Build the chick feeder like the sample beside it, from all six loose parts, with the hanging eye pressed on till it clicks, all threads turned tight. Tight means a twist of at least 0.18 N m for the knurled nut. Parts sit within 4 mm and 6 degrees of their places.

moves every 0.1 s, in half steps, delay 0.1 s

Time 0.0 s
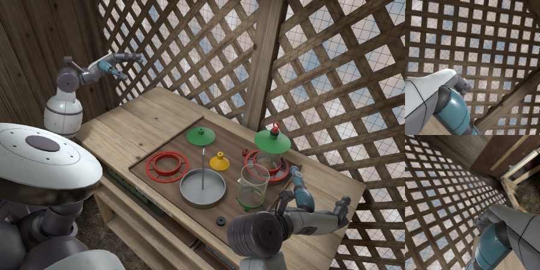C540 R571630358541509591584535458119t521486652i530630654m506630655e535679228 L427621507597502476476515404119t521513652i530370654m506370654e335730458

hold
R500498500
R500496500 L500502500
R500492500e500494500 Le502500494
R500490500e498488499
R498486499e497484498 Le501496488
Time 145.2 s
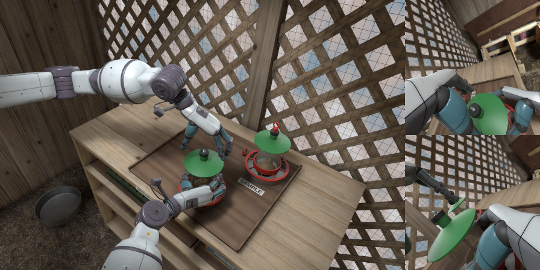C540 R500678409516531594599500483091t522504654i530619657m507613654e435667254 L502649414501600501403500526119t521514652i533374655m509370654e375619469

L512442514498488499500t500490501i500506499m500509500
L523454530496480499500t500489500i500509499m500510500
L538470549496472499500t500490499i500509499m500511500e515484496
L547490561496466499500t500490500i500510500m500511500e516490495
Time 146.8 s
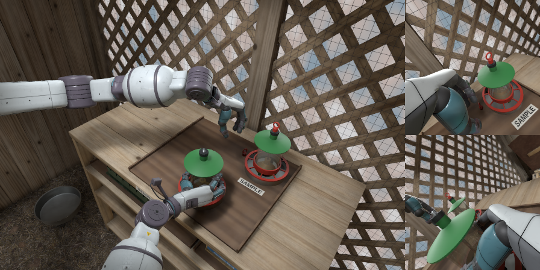C540 R500678409516531594599500483091t522503653i530617657m506612655e435667254 L530657448511599491422503438036t522471653i533415654m509415654e389624460

L535550544496462495500t500499500i500501500m500501500
L535552544497462498500t500496500i500502500m500502500
L537556543497460498500t500501500i500499500
L540560540497462498500
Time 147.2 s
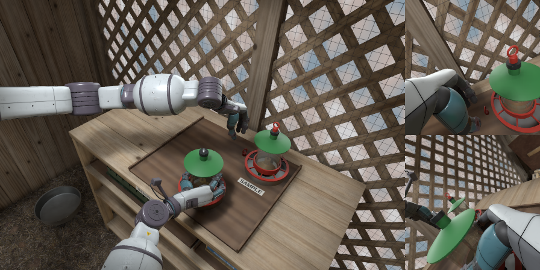C540 R500678409516531594599500483091t522503653i530617657m506612655e435667254 L538668458516598491445501417031t522467653i534416654m509416654e399628451

L536564535498464496500
L531564526498470496500
L522562514500478497500
L515554504501486498500
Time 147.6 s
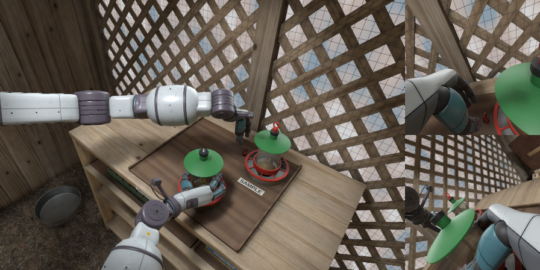C540 R500678409516530594599500483091t522503653i530617657m506612655e435667254 L544680464519598492463499407032t522468653i534416654m509416654e407630442

L508534499
hold
hold
hold
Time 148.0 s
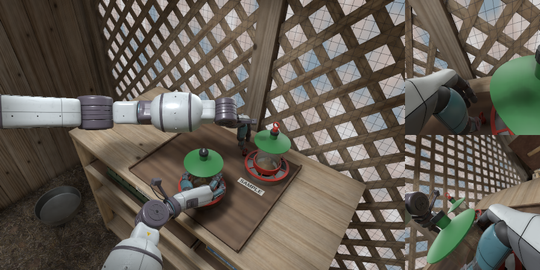C540 R500678409516530594599500483091t522503653i530617657m506612655e435667254 L546685464520598493466500406032t522468653i534416654m509416654e409632439

L501516498e501498498
L505530496e505502494
L506536495
L505536496
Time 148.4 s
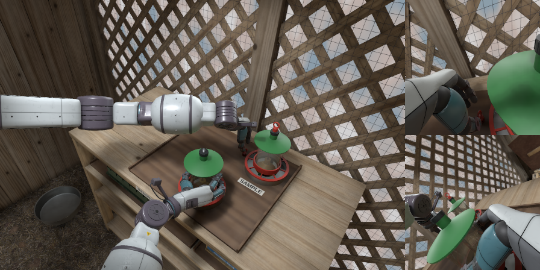C540 R500678409516530594599500483091t522503653i530617657m506612655e435667254 L546688463520598493466500406032t522468653i534416654m509416654e409632439

L506528499
L503522500
L501514498
L501506498
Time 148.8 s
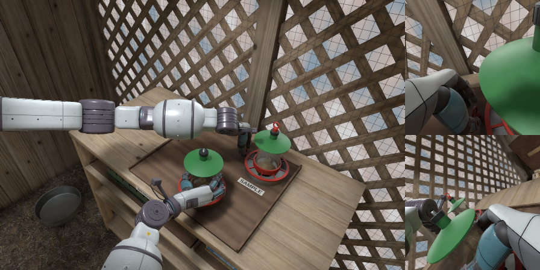C540 R500678409516530594599500483091t522503653i530617657m506612655e435667254 L547694463520598493466500406032t522468653i534416654m509416654e411634436

hold
hold
L500498500t500499500i500501500m500501500
L502498501t500496500i500505500m500505500
L502498501498500499500
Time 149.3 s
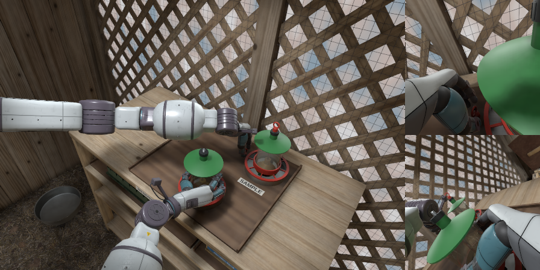C540 R500678409516530594599500483091t522503653i530617657m506612655e435667254 L547694463520598493466500406031t522468653i534416654m509417654e411633436

Li500505500m500505500
Lt500497500i500505500m500505500
Li500505500m500505500
Lt500497500i500505500m500505500
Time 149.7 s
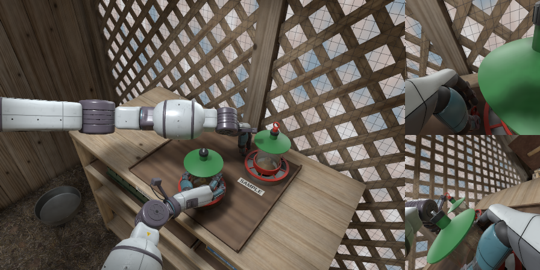C540 R500678409516530594599500483091t522503653i530617657m506612655e435667254 L547694463520598493466500406020t522464653i534423655m509423654e411634436

Lt500497500i500505500m500505500
Lt499497500i500505500m500505500
Lt499496500i500505500m500505500
Lt500496500i500505500m500505500
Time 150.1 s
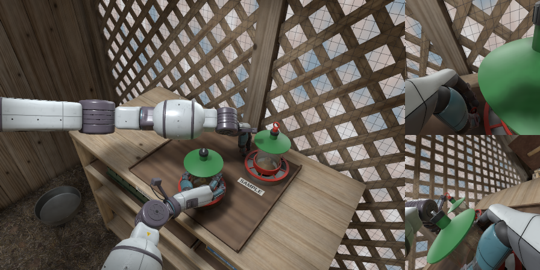C540 R500678409516530594599500483091t522503653i530617657m506612655e435667254 L547694463520598493466500406012t522461653i534428655m509429654e411634436

Lt500496500i500506500m500505500
Lt500496500
Lt500496500
Lt500498501
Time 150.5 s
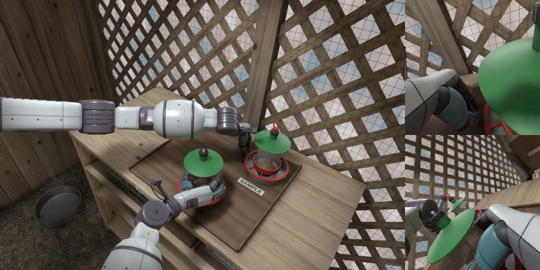C540 R500678409516530594599500483091t522503653i530617657m506612655e435667254 L547694463520598493466500406001t521456653i534434655m509434655e411634436

L500498500t500497499i499503499m500502499
L500480500t501493498i499505498m499504498
L496458499500504500500t501490496i499506497m499506497
L484432495500512500500m500504498
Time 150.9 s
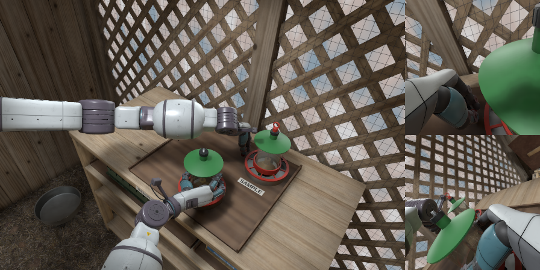C540 R500678409516530594599500483091t522503653i530617657m506612655e435667254 L547693463520598493466500406000t521455653i534435655m509436654e410633436

L468420489499518502500t501494498i499505499m500503499e456484555
L457410477499526502500t501493498e446482562
L453408467500530500500t501492498i498506498e443482562
L450410457499534502500t502491498i498507498m500503499e444480558
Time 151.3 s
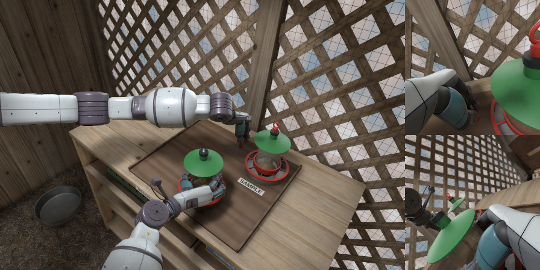C540 R500678409516530594599500483091t522503653i530617657m506612655e435667254 L542677460519598491455500411000t521454653i534436655m509437654e403630446

L451414453499536502500
L453414449499538502500t502490497
L453418447497540500500t502489497i498508497m499504499
L452420444496540502500
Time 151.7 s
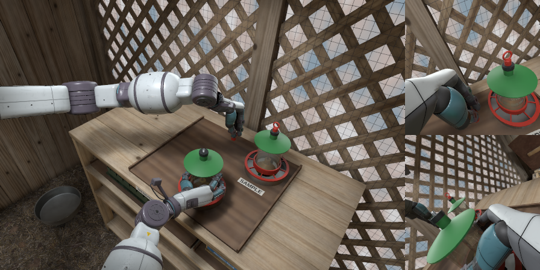C540 R500678409516530594599500483091t522503653i530617657m506612655e435667254 L532659451516598488435501424000t521454653i534436655m509438654e392627457

L452422444496540502500
L450424440499540502500e470468530
L448428436499540502500e471470528
L446432432497538500500e476474525
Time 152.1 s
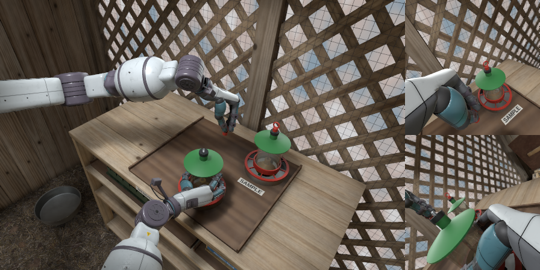C540 R500678409516530594599500483091t522503653i530617657m506612655e435667254 L522644439512598483417501445000t521454653i534437655m508439654e385622463

L444442428496536502500e478482519
L444454425499534502500
L446468429499530502500
L451500438498524503500
